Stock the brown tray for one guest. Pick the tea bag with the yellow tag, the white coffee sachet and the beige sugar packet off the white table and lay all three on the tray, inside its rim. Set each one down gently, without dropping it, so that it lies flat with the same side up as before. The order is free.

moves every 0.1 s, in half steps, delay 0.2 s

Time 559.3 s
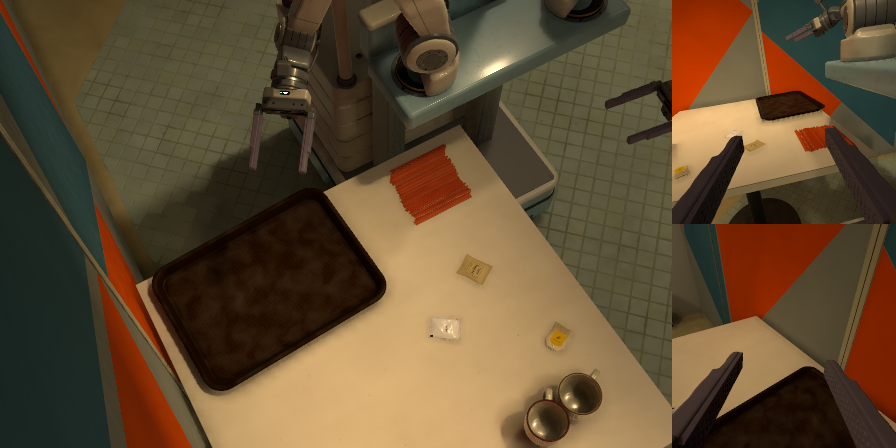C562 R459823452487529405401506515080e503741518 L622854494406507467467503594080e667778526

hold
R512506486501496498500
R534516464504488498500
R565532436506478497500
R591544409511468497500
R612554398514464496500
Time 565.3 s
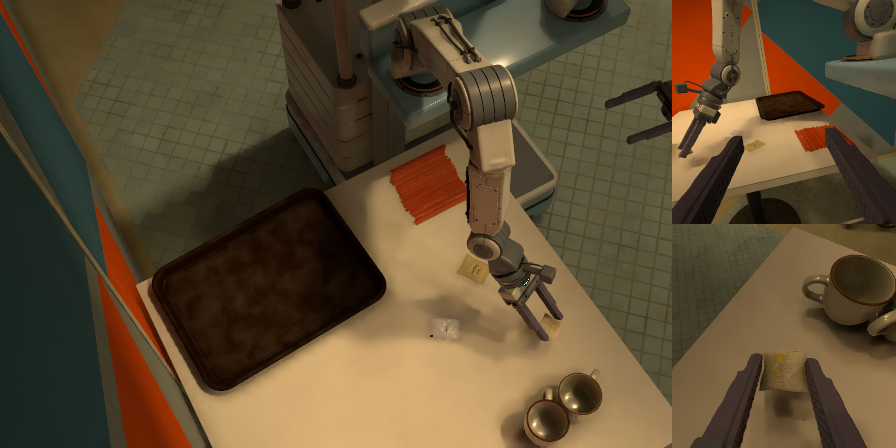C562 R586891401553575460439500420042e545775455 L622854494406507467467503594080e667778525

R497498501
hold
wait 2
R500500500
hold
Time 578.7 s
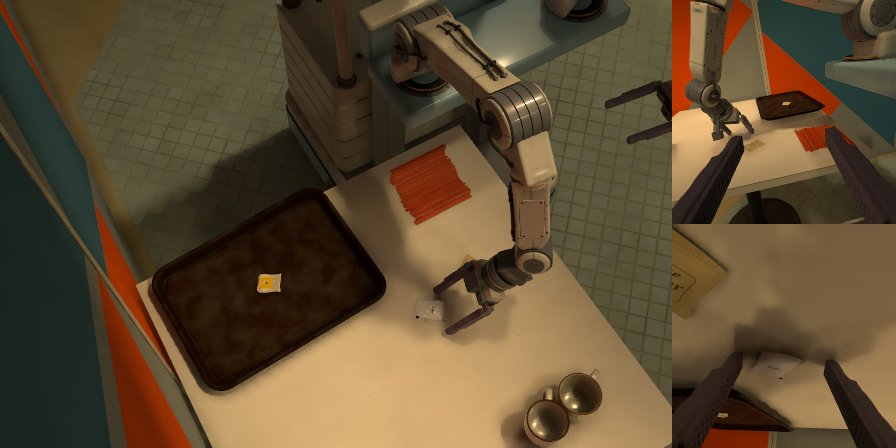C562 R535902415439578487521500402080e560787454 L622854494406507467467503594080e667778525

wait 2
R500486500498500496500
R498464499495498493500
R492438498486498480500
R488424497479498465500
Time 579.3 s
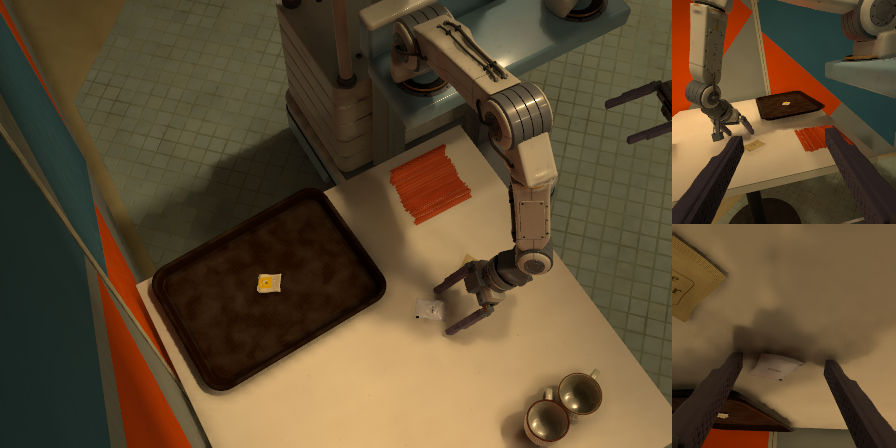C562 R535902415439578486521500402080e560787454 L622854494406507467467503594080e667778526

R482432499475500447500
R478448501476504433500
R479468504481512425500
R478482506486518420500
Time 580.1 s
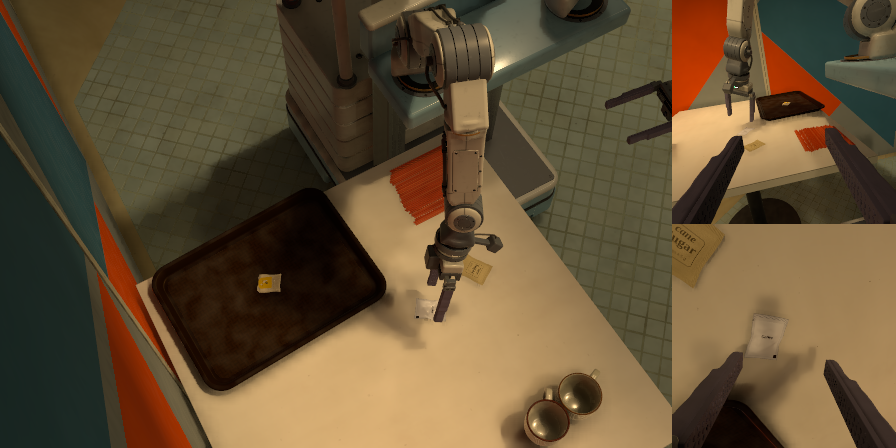C562 R530888415489595470504471404080e534761464 L622854494406507467467503594080e667778526

R479508513519520419500
R480510514524516422500
R480508514524510431500
R483506513521504443500
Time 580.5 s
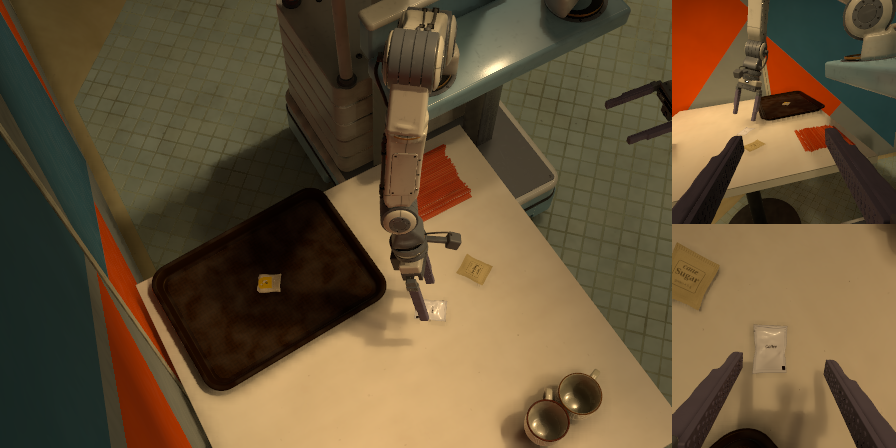C562 R527889416528592473479478405080e515763463 L622854494406507467467503594080e667778526

R488504509515502462500
hold
R499500502504500493500
hold
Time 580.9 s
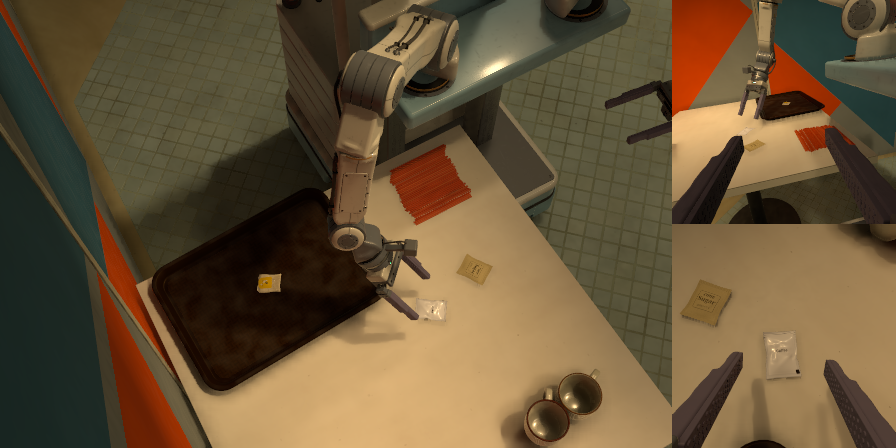C562 R524890418557580481471498404080e500773460 L622854494406507467467503594080e667778526

hold
hold
R512512495500498500500
R526526492500496500500
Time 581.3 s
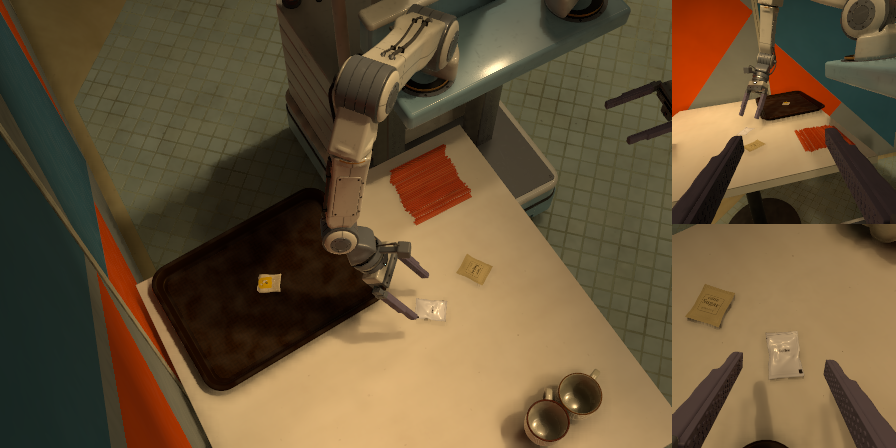C562 R523890419559579482471500404080e499774459 L622854494406507467467503594080e667778525

R535546488500494500500
R535558488499494502500
R526554492
R516544496
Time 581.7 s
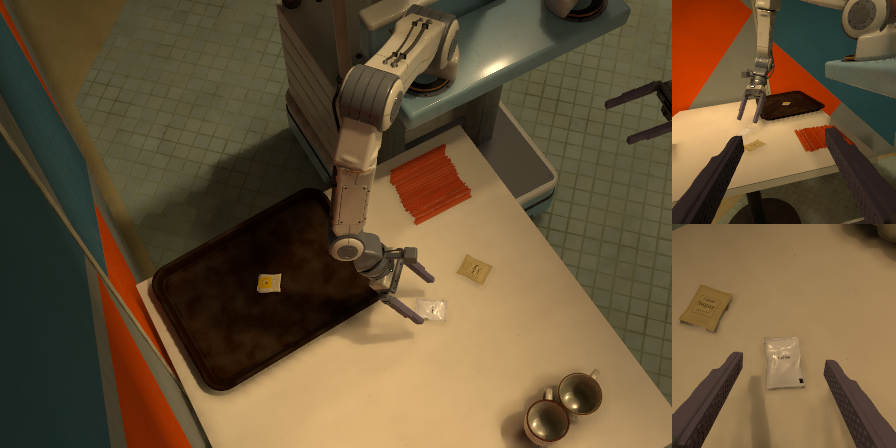C562 R527895417560579484473501404080e501777457 L622854494406507467467503594080e667778526

R508528498
R503520499
hold
hold
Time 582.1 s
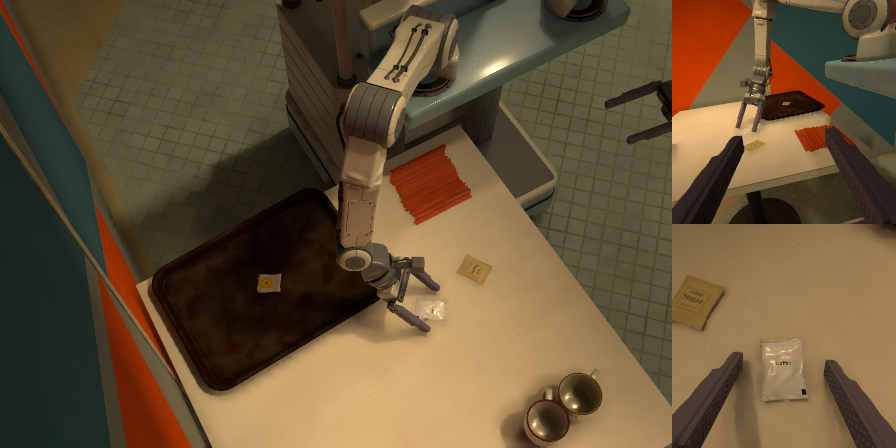C562 R530902416559579484474500403080e502783453 L622854494406507467467503594080e667778526

hold
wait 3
R497502501500500500460
R497500501500500500460
R497500501500500500469
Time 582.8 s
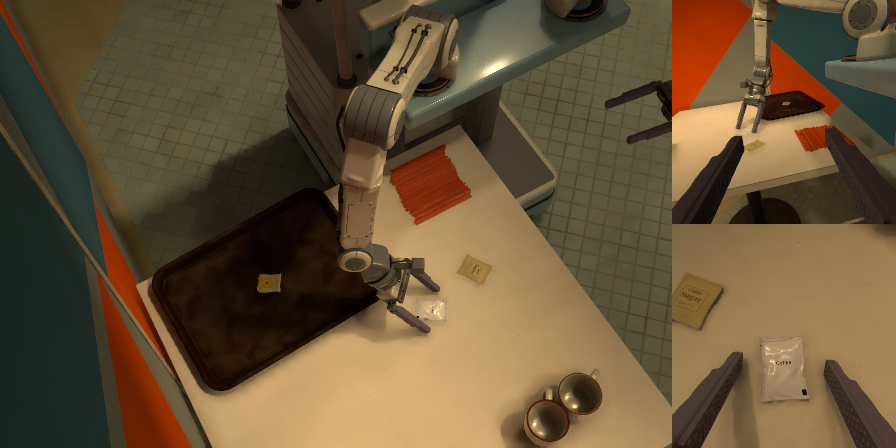C562 R530902416559579484474500403079e502784452 L622854494406507467467503594080e667778526

hold
hold
hold
R499490502
R496476502
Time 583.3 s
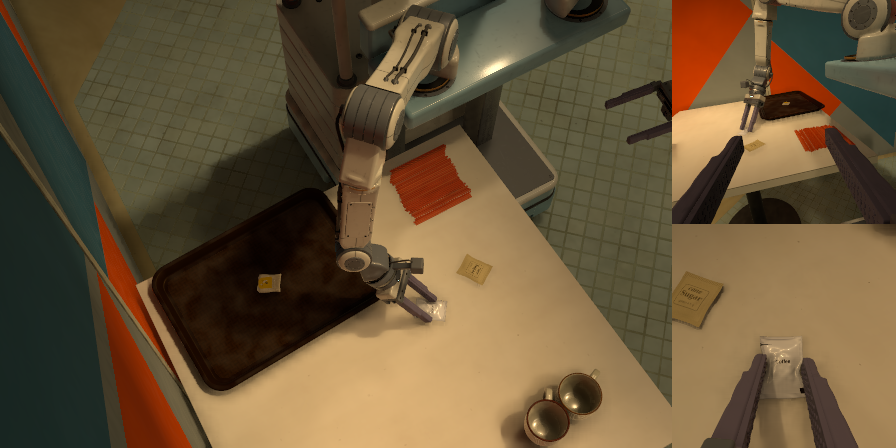C562 R530902416559579484474500403034e501784452 L622854494406507467467503594080e667778526

R488456505
R477440508
R456430516
R440430523
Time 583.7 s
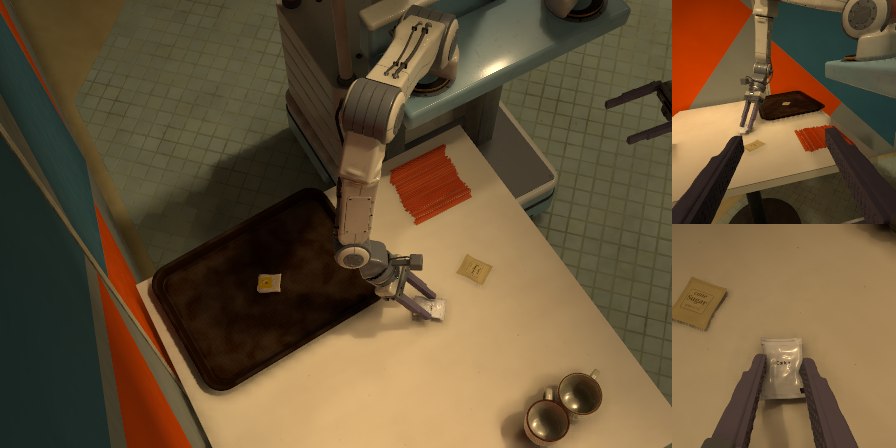C562 R529898417559579484474500403034e502781454 L622854494406507467467503594080e667778526

R449448521
R469472514
hold
R496498502
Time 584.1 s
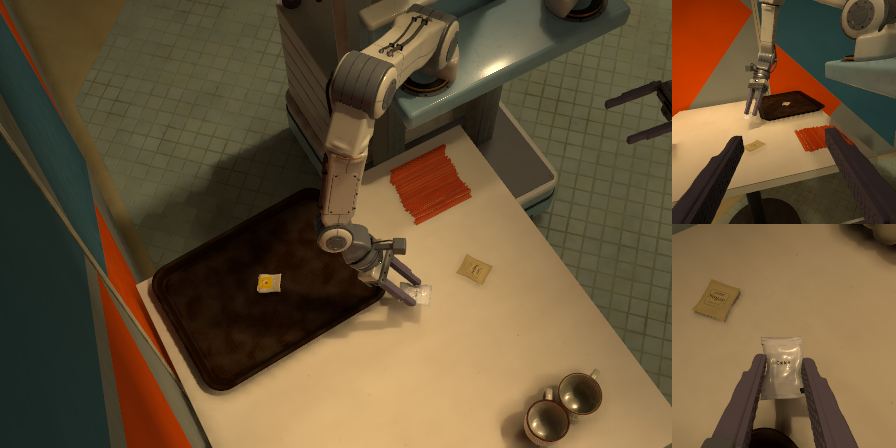C562 R521888420559579484474500403034e498773461 L622854494406507467467503594080e667778525

hold
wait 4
R497500501500502500500
R481498505500512500500
R459494511500524500500
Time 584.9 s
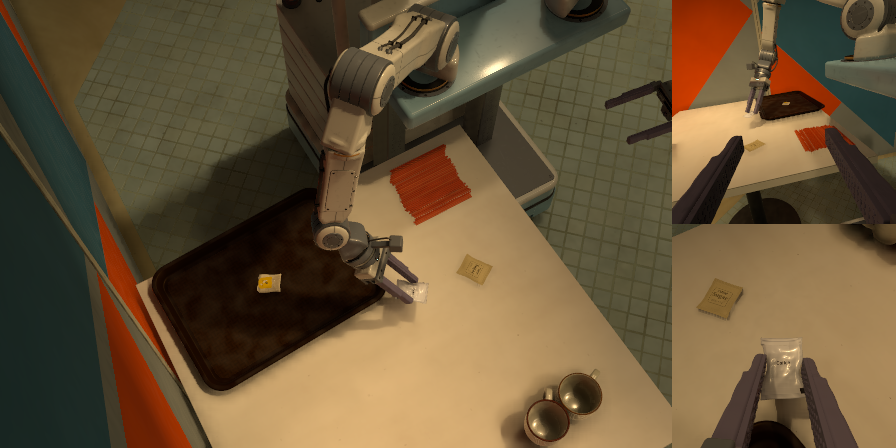C562 R520887420559579484474500403034e497772462 L622854494406507467467503594080e667778526

R434492518500538500500
R418490522500550500500
R407492525500558500500
R401496528500560500500
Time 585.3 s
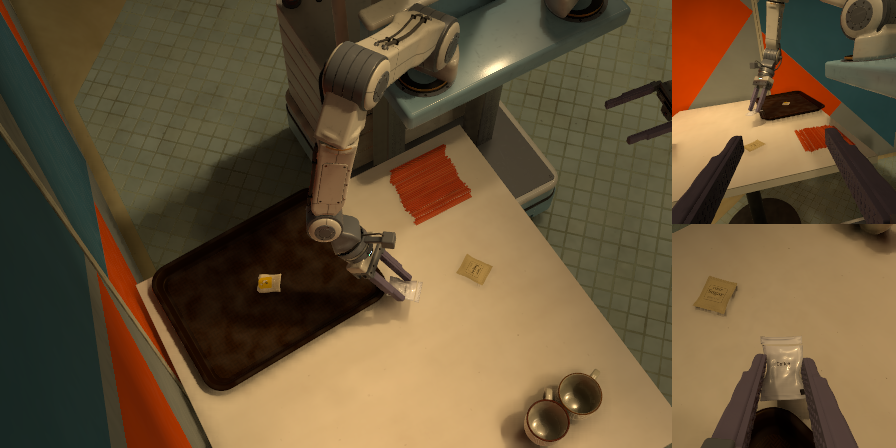C562 R515887422557579478464500407034e494771464 L622854494406507467467503594080e667778525

R400500530500560500500
R400506530502560501500
R400516530502560501500
R400528530502558501500
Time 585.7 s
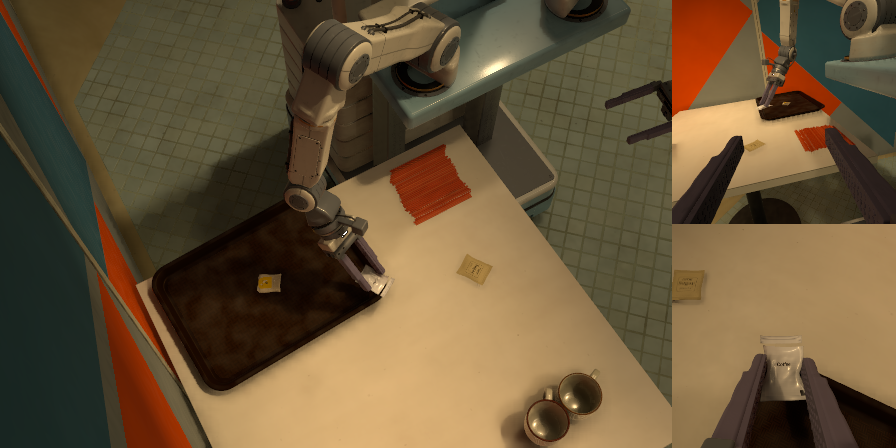C562 R499886426548579460436500423034e487768473 L622854494406507467467503594080e667778526

R412546528502550501500
R429560524500538500500
R452562516500524500500
R470556508
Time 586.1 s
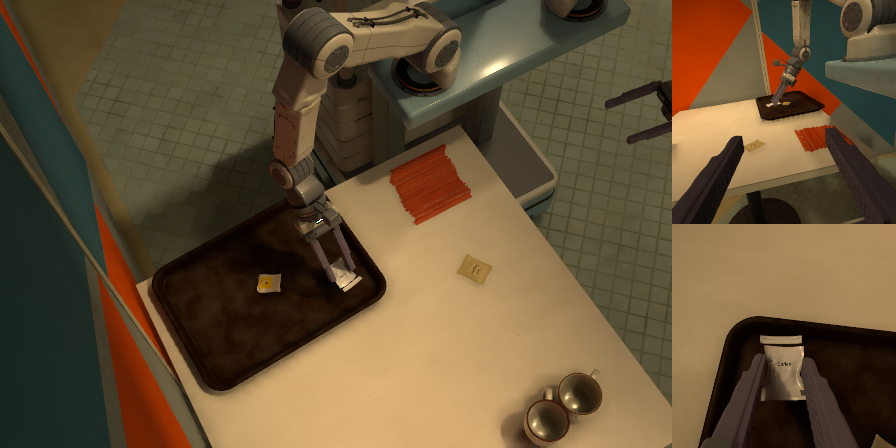C562 R484890431533579448415500447034e479769479 L622854494406507467467503594080e667778525

R486542504
R495530501
R497516501
hold
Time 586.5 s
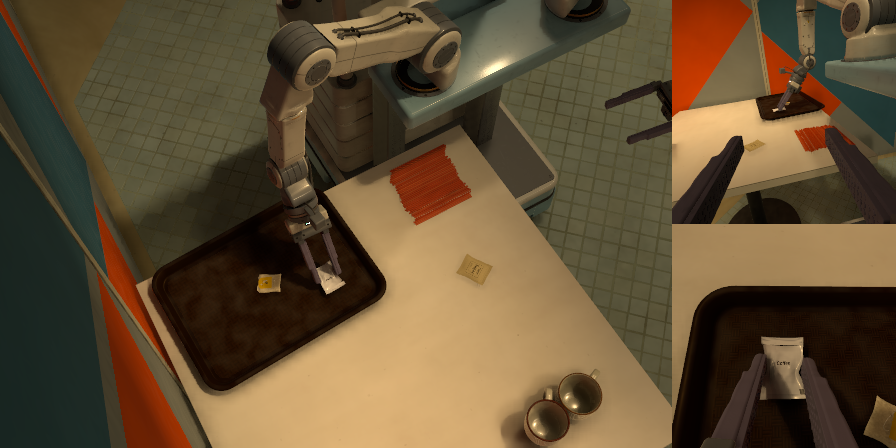C562 R477899433527579445410501456034e472777478 L622854494406507467467503594080e667778526

hold
hold
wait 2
R500500500500500500540
R500500500500500500540
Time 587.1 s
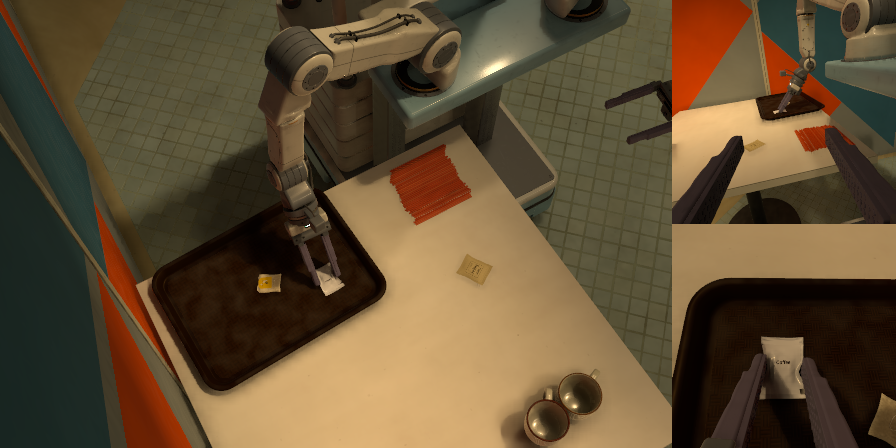C562 R477901433527579445410500456034e471779478 L622854494406507467467503594080e667778525

R500500500500500500534
hold
hold
hold
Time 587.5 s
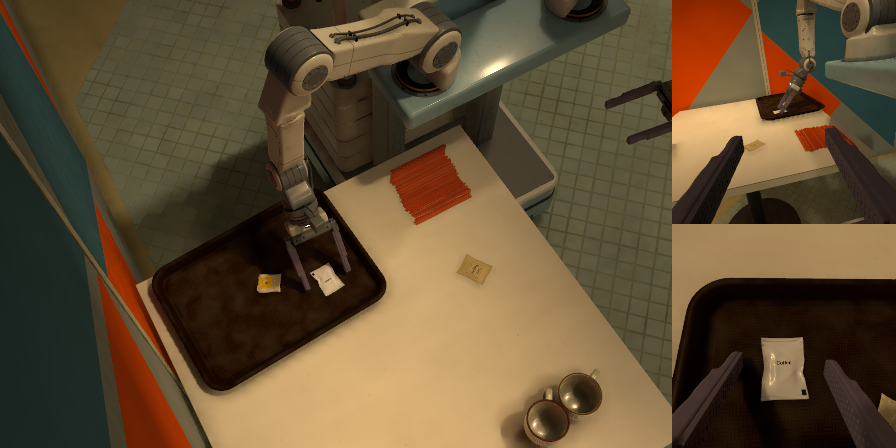C562 R477901433527579445410500456080e471779478 L622854494406507467467503594080e667778526

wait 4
R504480500499500502500
R511458502498498503500
R533434503497494505500
R562424508497488505500
R601430512498480503500
R633446517500474500500
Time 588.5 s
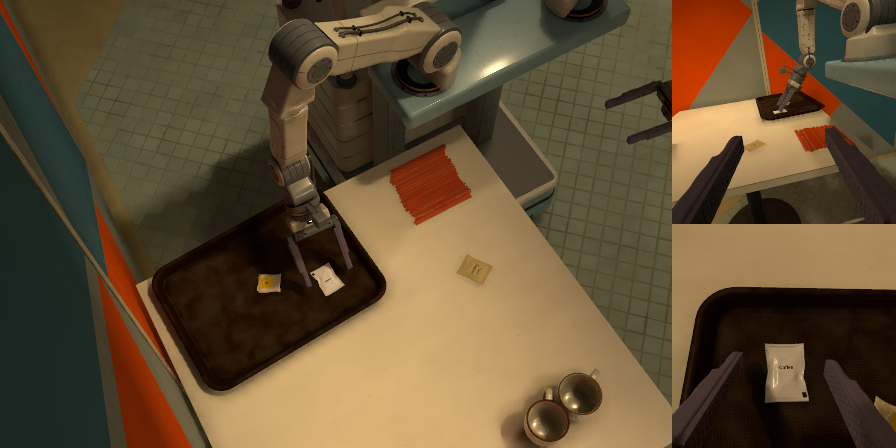C562 R479896434526579444410499456080e474774479 L622854494406507467467503594080e667778525

R655468520504466498500
R665484521505462496500
R669498523506456497500
R670506526505452499500
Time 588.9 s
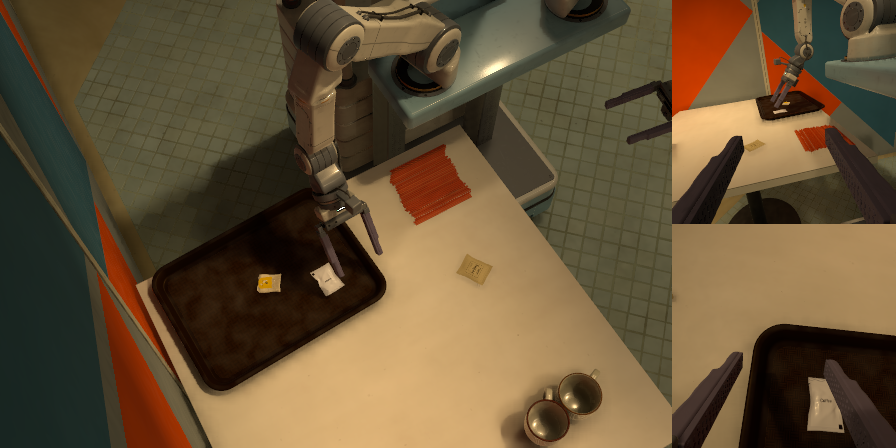C562 R494887435531579447415497447080e486763478 L622854494406507467467503594080e667778525

R668514525505448499500
R663518525503446499500
R646520524500450500500
R620516520499458502500
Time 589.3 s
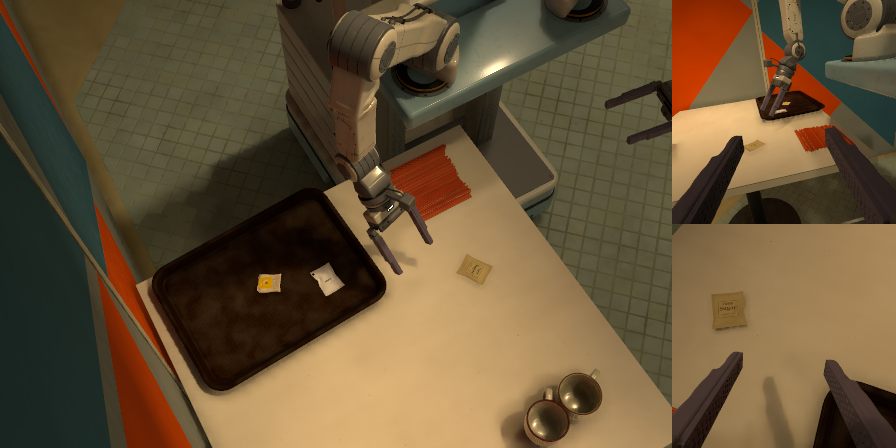C562 R521886438543580459431500428080e500762470 L622854494406507467467503594080e667778525

R577510514500472500500
hold
hold
hold
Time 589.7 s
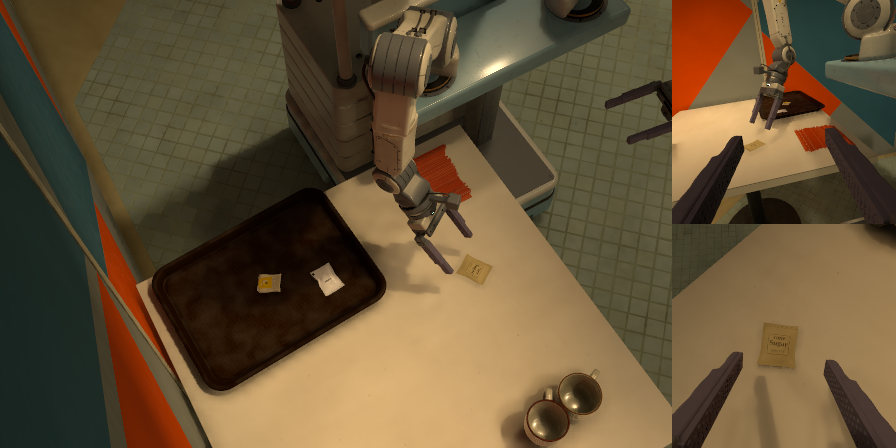C562 R546889441552581473454500411080e513764462 L622854494406507467467503594080e667778525

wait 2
R500500500
hold
R510510494500504500500
R523522488497508501500
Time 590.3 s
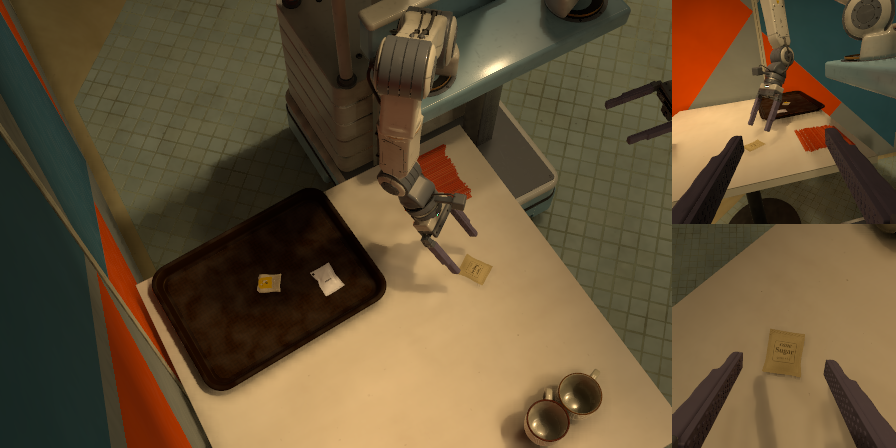C562 R547890442553581474456500410080e514765462 L622854494406507467467503594080e667778526

R533540482497510501500
R537556480497512501500
R529560482500510500500
R520550489
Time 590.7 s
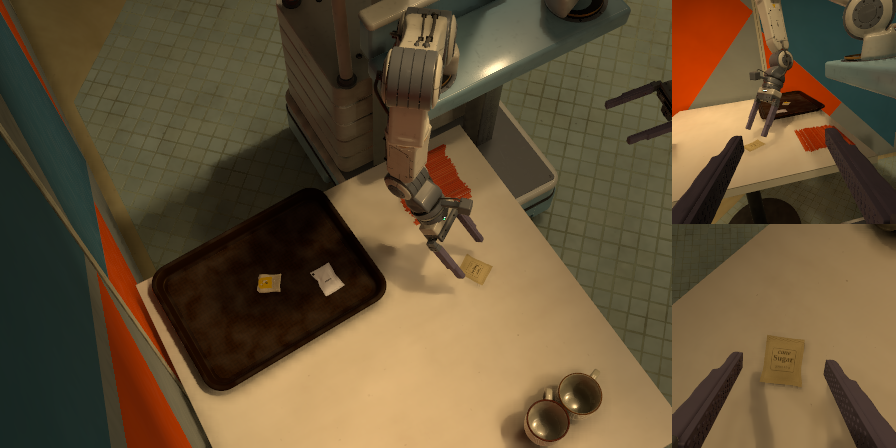C562 R551893440552581472452500412080e517768459 L622854494406507467467503594080e667778526

R510536494
R504524498
hold
R500506500
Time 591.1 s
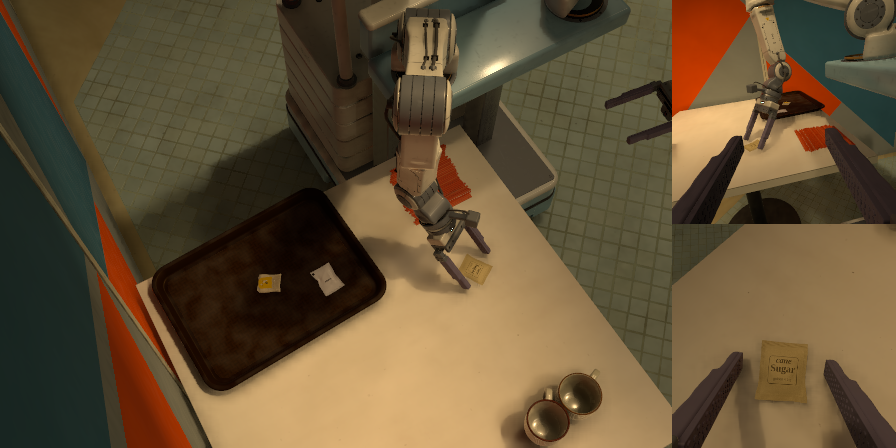C562 R554901438551581470449500414080e521776452 L622854494406507467467503594080e667778525

hold
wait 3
R499502502499500502460
R496502502499500502460
R497502501499500502464
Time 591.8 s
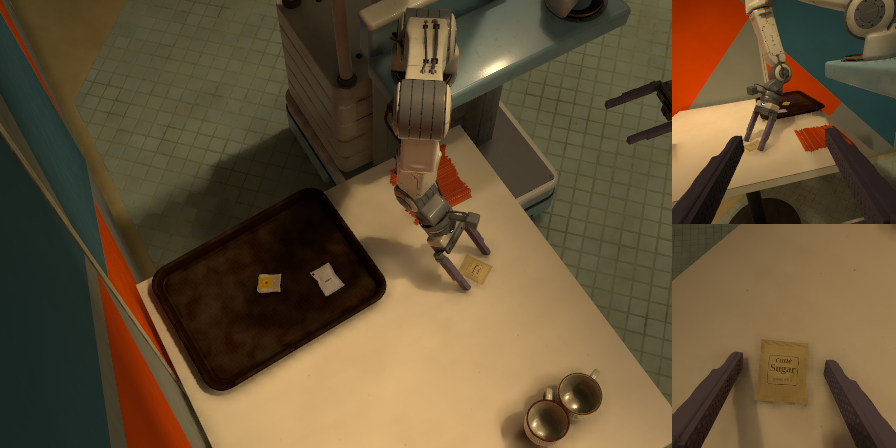C562 R554902438551580470449500414080e521778451 L622854494406507467467503594080e667778526

hold
R498502496499500502497
R497500498
R497490498
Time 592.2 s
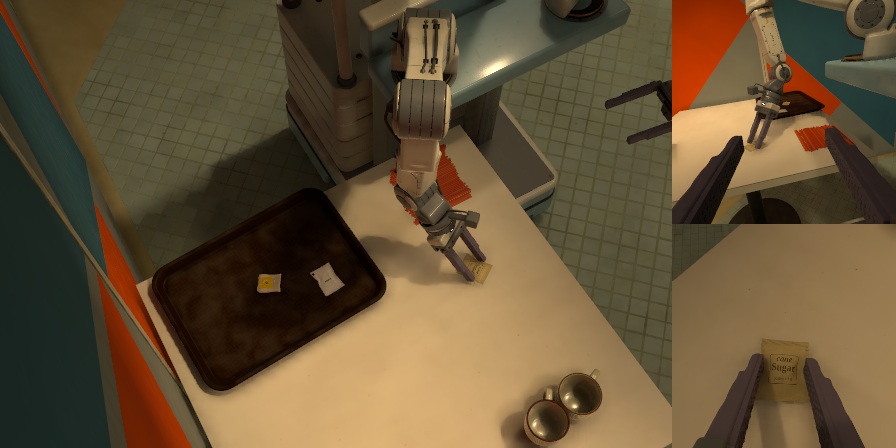C562 R554902438551580470450500414038e521778451 L622854494406507467467503594080e667778526

R494478499
R488458500
R475442499500500500500
R453430498500500500503
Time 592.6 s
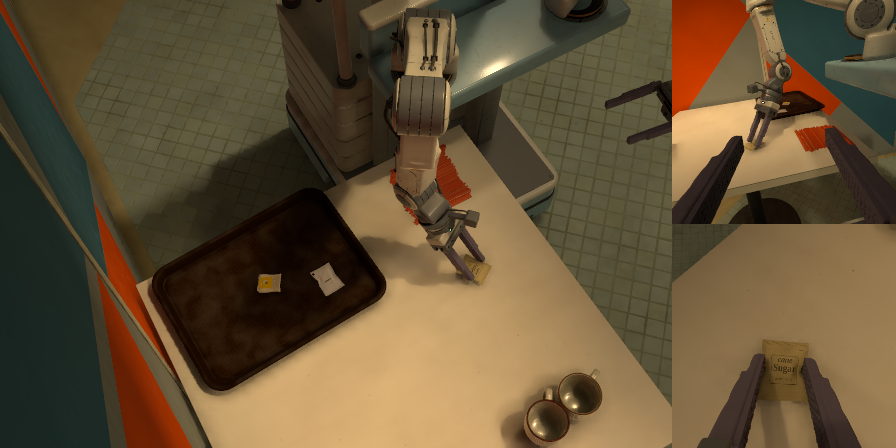C562 R553900438551581470450499414037e521776452 L622854494406507467467503594080e667778525

R434428499
R444448500
R465472501500500500497
hold
